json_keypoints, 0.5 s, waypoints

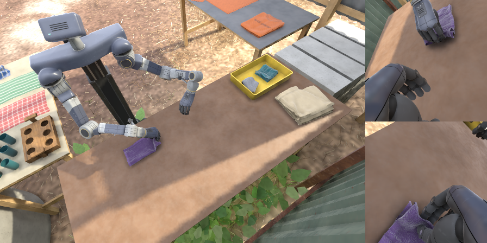R 458 134 831, 0 -6 -100, -4 100 -6, 3, tips 16 41 122, 21 59 125, 4 59 125, -13 55 121, -28 56 110. L 438 409 933, -1 0 -100, -43 90 0, 47, tips 15 -16 124, 21 -78 125, 4 -78 126, -13 -78 122, -27 -80 109. Base. Camera 1130 97 1959, -50 20 -84, 50 86 -9
{"right": {"points": [457.4, 141.1, 950.8, 458.3, 122.4, 831.7, 457.4, 145.5, 830.4], "thumb": [16.0, 40.9, 122.3], "index": [20.8, 59.4, 124.9], "middle": [4.2, 58.7, 125.0], "ring": [-12.9, 55.0, 121.3], "little": [-27.8, 56.3, 109.5]}, "left": {"points": [438.7, 409.2, 1052.7, 423.6, 438.9, 932.7, 452.3, 378.8, 932.7], "thumb": [14.5, -16.1, 124.4], "index": [21.2, -77.6, 125.4], "middle": [3.7, -77.9, 125.6], "ring": [-12.9, -78.5, 121.7], "little": [-27.3, -80.1, 109.3]}, "base": [0.0, 0.0, 0.000]}

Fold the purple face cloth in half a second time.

{"right": {"points": [458.0, 132.5, 972.6, 458.7, 115.1, 853.4, 457.9, 135.5, 852.2], "thumb": [17.2, 51.1, 118.2], "index": [20.4, 50.7, 121.9], "middle": [4.3, 55.0, 123.6], "ring": [-12.9, 54.8, 121.3], "little": [-27.7, 56.3, 109.5]}, "left": {"points": [438.6, 409.2, 1052.5, 423.6, 438.9, 932.6, 452.2, 378.8, 932.5], "thumb": [14.8, -16.6, 124.5], "index": [21.1, -76.9, 125.4], "middle": [3.7, -78.0, 125.6], "ring": [-12.8, -77.9, 121.8], "little": [-27.3, -79.5, 109.3]}, "base": [0.0, -0.1, 0.000]}
